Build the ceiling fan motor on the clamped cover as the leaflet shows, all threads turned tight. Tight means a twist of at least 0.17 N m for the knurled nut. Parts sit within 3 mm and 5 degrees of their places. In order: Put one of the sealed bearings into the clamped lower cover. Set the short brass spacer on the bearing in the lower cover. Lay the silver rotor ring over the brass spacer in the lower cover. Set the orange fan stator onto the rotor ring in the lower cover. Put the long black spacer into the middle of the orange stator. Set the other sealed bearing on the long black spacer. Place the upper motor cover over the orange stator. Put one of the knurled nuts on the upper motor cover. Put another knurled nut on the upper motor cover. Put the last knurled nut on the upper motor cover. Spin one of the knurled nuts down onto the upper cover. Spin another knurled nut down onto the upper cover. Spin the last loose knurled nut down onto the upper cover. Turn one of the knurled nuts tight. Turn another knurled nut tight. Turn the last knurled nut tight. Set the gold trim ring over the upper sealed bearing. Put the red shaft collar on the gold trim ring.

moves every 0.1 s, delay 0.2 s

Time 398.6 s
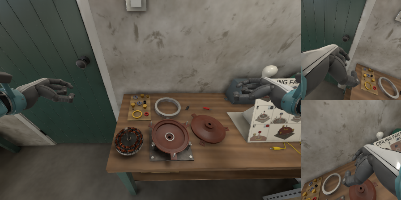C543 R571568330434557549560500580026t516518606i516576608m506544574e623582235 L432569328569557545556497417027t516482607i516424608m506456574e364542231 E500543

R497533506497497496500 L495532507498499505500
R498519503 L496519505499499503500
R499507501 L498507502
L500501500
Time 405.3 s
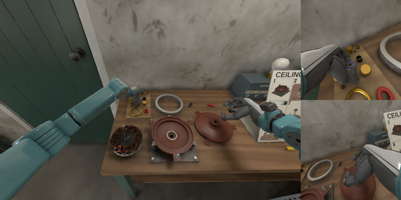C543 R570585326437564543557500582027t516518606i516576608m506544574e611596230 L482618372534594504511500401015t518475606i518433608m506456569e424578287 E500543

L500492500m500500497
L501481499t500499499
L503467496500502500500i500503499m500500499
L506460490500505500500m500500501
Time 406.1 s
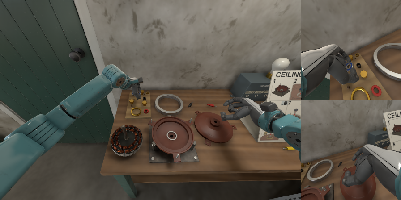C543 R570585326437564543557500582027t516518606i516576608m506544574e611596230 L486597366534594501501500400014t518475607i517434608m506456567e420571290 E500543

L525487462499517500500t500498499
L526495460499518500500i501503499
L527500460499519500500t500497499i501504499m500500499
L527501460500519500500m500500498
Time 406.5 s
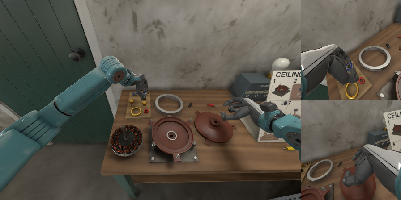C543 R570585326437564543557500582027t516518606i516576608m506544574e611596230 L496590351533594492478500403014t518474607i517434608m506456567e419571290 E500543

L527500461500518500500
L527500461500518500500i500505498
L527501460499519500500
L527503460499519499500e509502501
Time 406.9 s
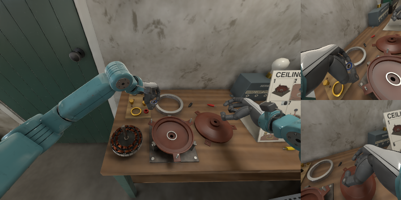C543 R570585326437564543557500582027t516518606i516576608m506544574e611596230 L508590334530594484453500412013t518474607i518434608m506456565e421573289 E500543

L526512463499517499500
L524522466500516500500
L519532472500513500500
L513536480500509500500
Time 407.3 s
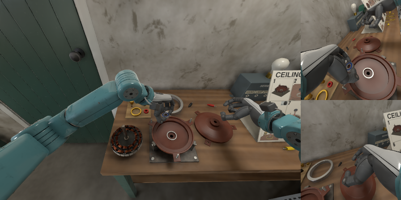C543 R570585326437564543557500582027t516518606i516576608m506544574e611596230 L519595318525594477432500427013t518474607i517434608m506456565e425576289 E500543

L508531488499505500500
L504522495500503500500
L501512499
hold
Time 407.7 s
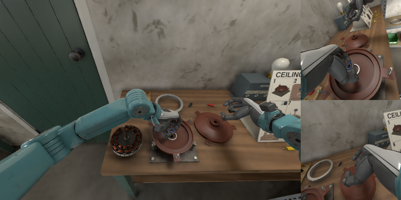C543 R570585326437565543557500582027t516518606i516576608m506544574e611596230 L522607312522594474425499433013t518474607i517434608m506456565e427582286 E500543

hold
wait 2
L502503499
L503506498
L503507498
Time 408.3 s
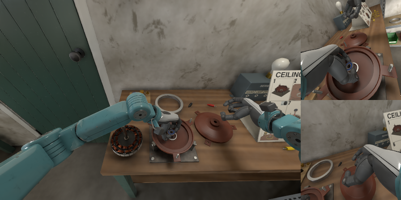C543 R570585326437564543557500582027t516518606i516576608m506544574e611596230 L522609312522594475425500434013t518474607i517434608m506456565e427583285 E500543

L501506499
hold
hold
hold
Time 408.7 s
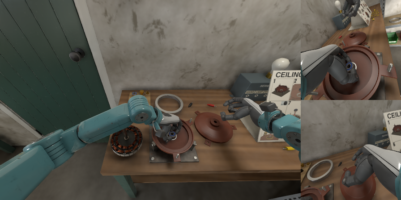C543 R570585326437564543557500582027t516518606i516576608m506544574e611596230 L524611311522594475425500434013t518474607i517434608m506456565e428584284 E500543

hold
L500501500
hold
hold
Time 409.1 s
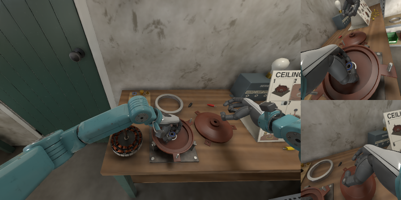C543 R570585326437564543557500582027t516518606i516576608m506544574e611596230 L523611311522594474425500434013t518474607i517434608m506456565e428584284 E500543

hold
L500501499
hold
hold
L500501499
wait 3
Lt499499499i500502499
L500500500t500500501i500501500
Lt500501500i500499500
L500499500t500502500i500498500
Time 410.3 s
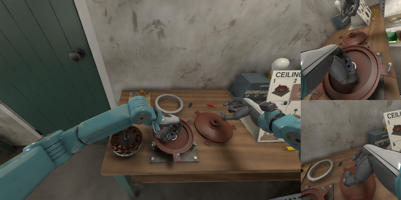C543 R570585326437564543557500582027t516518606i516576608m506544574e611596230 L523611311522594475425500434013t518474606i517434608m506456565e427584284 E500543

L499493501t500503500i500498500
L497486504t500503500i500497500
L492479509t499507500i499492499m500500503
L489476513t498505500i499493500m500500506
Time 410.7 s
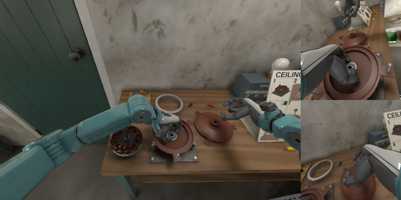C543 R570585326437564543557500582027t516518606i516576608m506544574e611596230 L523609311522594474425500434018t518477607i517432608m506456565e427583285 E500543

L492476510i499495500m500500506
L496479505m500500505
L499487502m500500504
hold
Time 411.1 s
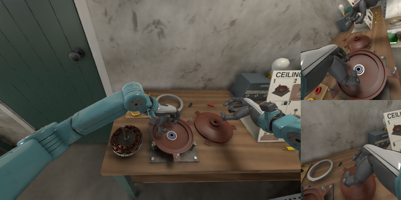C543 R570585326437564543557500582027t516518606i516576608m506544574e611596230 L519599315522594474425500434026t516482607i516425608m506456572e426578288 E500543

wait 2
Lt500502504i499497506
Lt501509513i498488514
Lt503520516i499477515
Lt497525512i500475509
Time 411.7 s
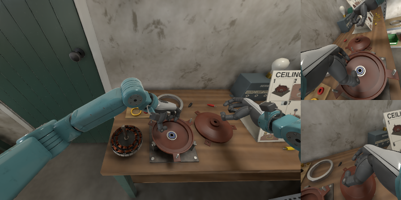C543 R570585326437564543557500582027t516518606i516576608m506544574e611596230 L519598315522594475425500434028t516483609i515422612m506456574e426578288 E500543

Lt498520504
Lt499512500
Lt500505499
hold
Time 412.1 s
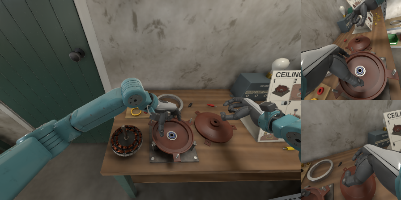C543 R570585326437564543557500582027t516518606i516576608m506544574e611596230 L519598315522594474425500434068t515509624i515395624m506456574e426578288 E500543

hold
R492498502500498500500 L491492501499496498500
R483496505500495500500 L481483503499492496500
R471494507500492500500 L470474505499487495500
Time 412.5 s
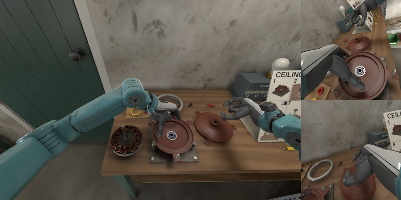C543 R568585327437564543556500583027t516518606i516576608m506544574e611596231 L518597315524594475426500433071t515512623i515396624m506456574e425578288 E500543

R464492507500489500500 L465469506499485494500
R459490507500488500500 L461466506499483494500
R457489507500488500500 L460468506499483494500
R458489507500488501500 L460473506499483493500e466492487
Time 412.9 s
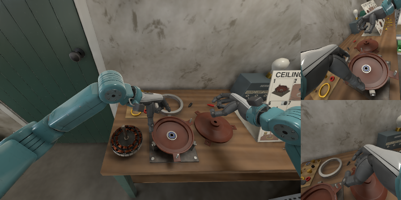C543 R557582329432565535546500589027t516518606i516576608m506544574e610596238 L507586317535591479439505421071t515512623i515396624m506456574e416577286 E500543

R461491507500488501500 L461478506499483493500
R468492506500490500500 L461484506499483493500
R477494505500493500500 L461488506499483493500
R488497503 L461492506499483493500
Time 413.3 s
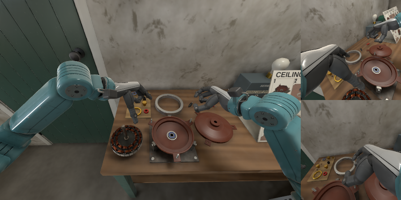C543 R539578331427564523530500595027t516518606i516576608m506544574e605595252 L491575320548587489462509408071t515512623i515396624m506456574e402574280 E500543

R495499501 L461496506499483494500
L462499506499482494500
L462501506499482493500
L461502505499483493500
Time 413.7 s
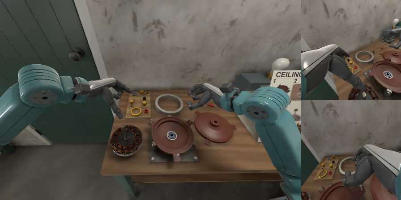C543 R534577332426564519526500597027t516518606i516576608m506544574e601595258 L474572323558582501487510401071t515512623i515396624m506456574e389574269 E500543

L461503505499483494500
L462504506499483494500
L462504506499483493500
L462505506499483493500
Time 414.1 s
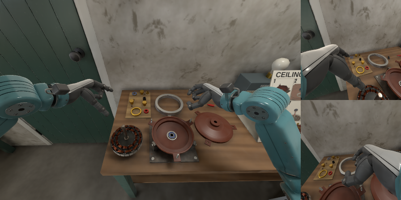C543 R534577332426564520526500597027t516518606i516576608m506544574e601595258 L456573326564575518517509402071t515512623i515396624m506456574e378572253 E500543

L462506505499482493500e485488471
L462507505499482494500e486487472
L463507505499483494500e489488475
L467507505499485494500e492491479
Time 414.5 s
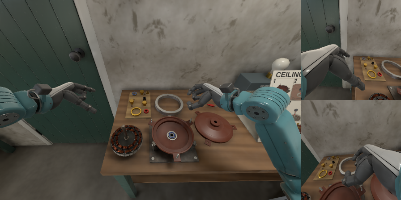C543 R534577332426564520526500597027t516518606i516576608m506544574e601595258 L440575329565569533542504409071t515512623i515396624m506456574e371568240 E500543

L472506504499487495500e495494484
L484504503500492497500e498497492
L494502501e499499497
hold
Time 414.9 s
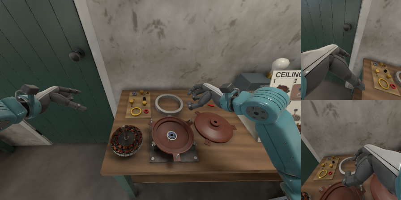C543 R534577332426564520526500597027t516518606i516576608m506544574e601595258 L429577331563564544557500418071t515512623i515396624m506456574e369565233 E500543

hold
hold
B500496500
B501486501
B503472502
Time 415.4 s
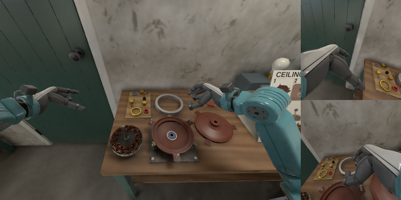C543 R534577332426564520526500597027t516518606i516576608m506544574e601595258 L429577331563564544558500418071t515512623i515396624m506456574e369564233 E500543

R503501500 B505458502
B505448503
R502500500500499500500 B506443503
B506443503
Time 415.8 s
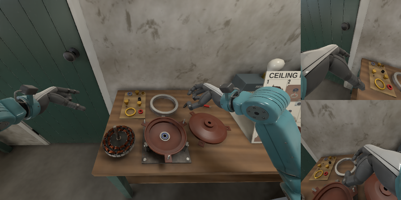C543 R535577332426564520526500597027t516518606i516576608m506544574e605595258 L429577331563564544558500418071t515512623i515396624m506456574e372564233 E500543

B506447503
B504456503
B503467502
B502482501
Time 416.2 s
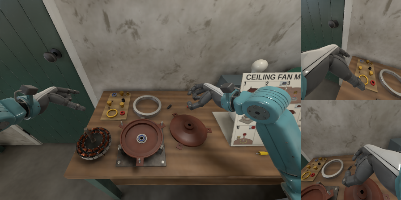C543 R535577332426564519525500597027t516518606i516576608m506544574e603595258 L429577330563564544558500418071t515512623i515396624m506456574e370564233 E500543

R498500500
hold
hold
hold
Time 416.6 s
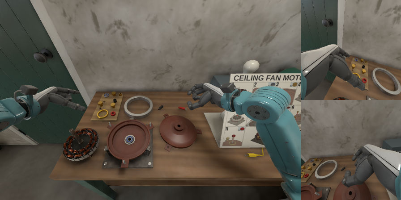C543 R535577332426564519525500597027t516518606i516576608m506544574e601595258 L429577330563564544558500418071t515512623i515396624m506456574e368564233 E500543

hold
hold
L503505509499501502500t499498501i500503501
L509509520497502505500t499492501i500508501
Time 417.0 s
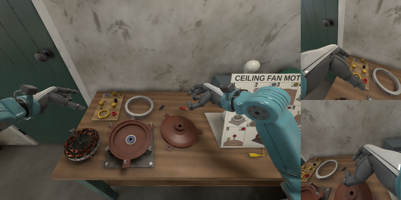C543 R535577332426564519525500597027t516518606i516576608m506544574e601595258 L429577330563564544558500418071t515512623i515396624m506456574e369564233 E500543

L514515531495502509500t500489501i500513501
L518518538494503511500t500487501
L521520542493504512500t500488500i500505499
L521521544493504512500t500489500i500506499
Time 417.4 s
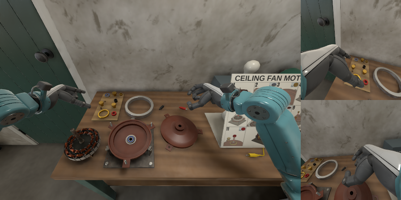C543 R535577332426564519525500597027t516518606i516576608m506544574e602595258 L431581338559570540556501417059t515505624i515405627m506456574e374571243 E500543

L521521544493504513500t500489500i500510500
L521522544494504513500t500489500i500510500
L521522544494503512500t500490500i500511500
L520522544494503512500t500491500i500512500
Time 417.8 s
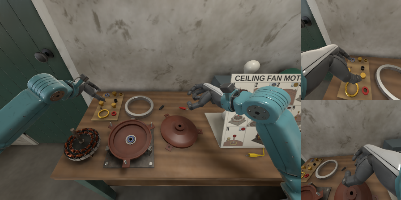C543 R535577332426564519525500597027t516518606i516576608m506544574e602595258 L440590355548583529550501414040t515491625i515415626m506456574e388578265 E500543

L519521543493503512500t500491500i500513500
L518521541494503512500t500491500i500506500
L515518535496502510500t500499499i500504499
L511514526497502507500t501491498i502512497m500500498
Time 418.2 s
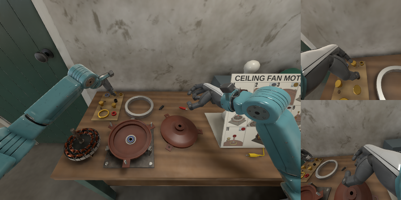C543 R535577332426564519525500597027t516518606i516576608m506544574e602595258 L449600376532594516545500411019t515478625i515431626m506456574e411573286 E500543

L506507514t500500499i500502500m500501500
L501503505500500501500t501492498i501507498m500500499
Lt501485496i501512496m500500497
Lt500503501i500498500m500500501
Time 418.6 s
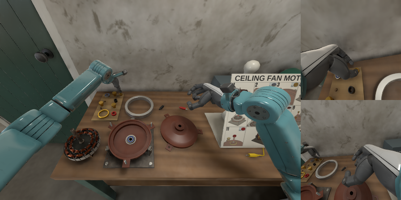C543 R534577332426564519525500597027t516518606i516576608m506544574e601595258 L452605384524597511542500409009t516472623i516438624m506456573e420569291 E500543

Lt500500501i500501500m500500501
Lt499509503i498489503m500500502
Li499493502m500500501
hold
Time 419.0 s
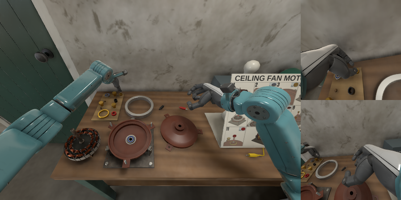C543 R535577332426564519525500597027t516518606i516576608m506544574e602595258 L452605385523597511542500409005t516469623i516440624m506457573e420569291 E500543

hold
L499510499
L499519500
L500522500
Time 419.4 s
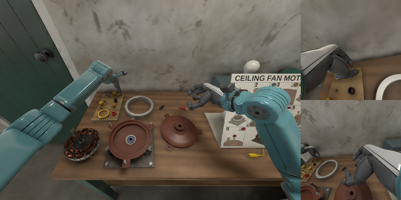C543 R535577332426564519525500597027t516518606i516576608m506544574e602595258 L452605385524597511542500409012t515473625i515434625m506457574e420570290 E500543

L501517500e501503499
L500510500
hold
hold
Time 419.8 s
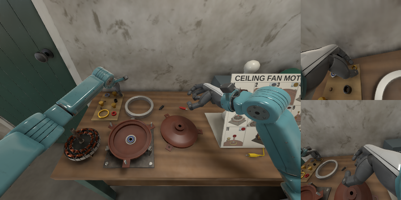C543 R535577332426564519525500597027t516518606i516576608m506544574e602595258 L452613384524597511542500409012t515473625i515434625m506457574e421572290 E500543

L500502500
Lt499499500
Lt500494500i500505500
hold
Lt499494500i500505500
Lt499494500i500506500
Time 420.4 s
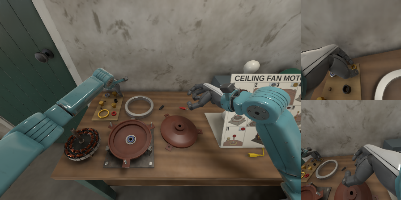C543 R535577332426564519525500597027t516518606i516576608m506544574e601595258 L452613385524597511543500409010t516472625i515436626m506457574e421572290 E500543

Lt499493499i500504500
Lt500495498i501504498m500500499
Lt500493498i501505498m500500497
hold
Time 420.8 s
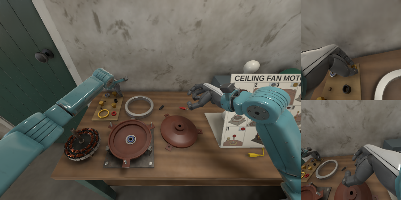C543 R535577332426564519525500597027t516518606i516576608m506544574e601595258 L452613385524597511542500409006t516469625i515439626m506457574e421572290 E500543

Lt500491498i501507499m500500497
Lm500500497
hold
Li501507498m500500497
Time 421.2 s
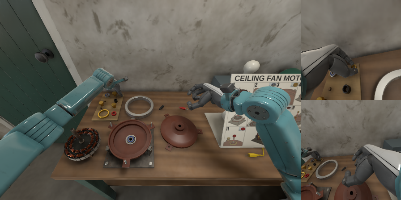C543 R535577332426564519525500597027t516518606i516576608m506544574e601595258 L452613385524597511543500409005t516469625i516440626m506456571e421572290 E500543

hold
L500501500
L500493499t500492498i500506498m500500499
L500482498t500493498i500505498
L503469491500503500500
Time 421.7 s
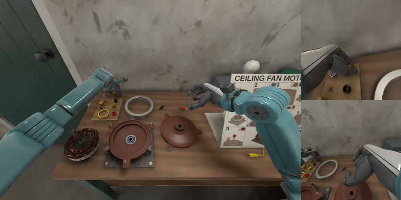C543 R535577332426564519525500597027t516518606i516576608m506544574e602595258 L452612384523597511543500409005t515469625i516440626m506456568e421572290 E500543

L506463481500507500500
L510465469500511500500m500500501
L513471461499514500500t500494499
L515483454499517500500
